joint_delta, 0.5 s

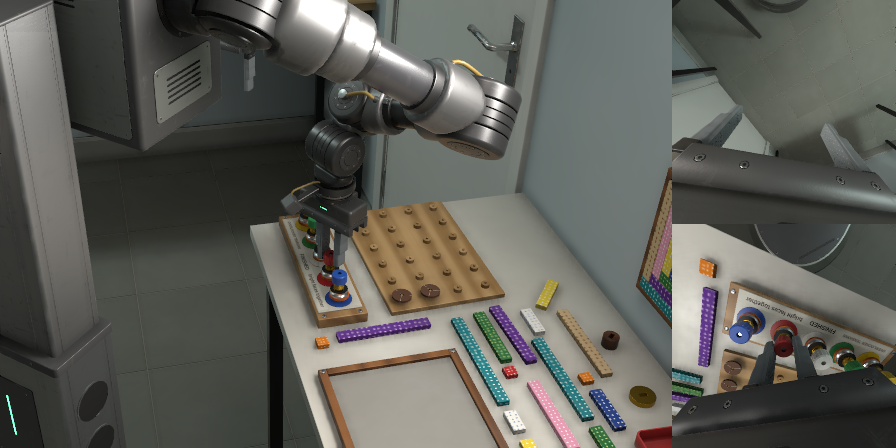R joints 49 41 -92 114 -74 -40 171, 324 -252 75, 0 0 -100, 21 98 0, 24. L joints 38 -6 -6 65 -3 -103 11, 633 172 170, 0 0 -100, 0 100 0, 110. Torso joints 888. Camera -801 -832 1010, 73 37 -57, 48 -88 3

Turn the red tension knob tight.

R510502496514490505511526
